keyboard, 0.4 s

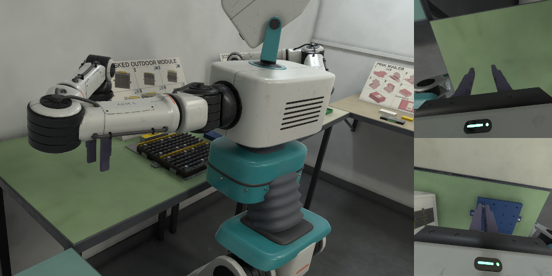R 143 491 1423, 0 100 0, 77 0 -64, 8. L -241 460 860, 0 100 0, -77 0 64, 50. Base. Camera 551, 5 38 92, 99 -13 0

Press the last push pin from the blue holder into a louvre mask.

R> a5 r17 s83 x8
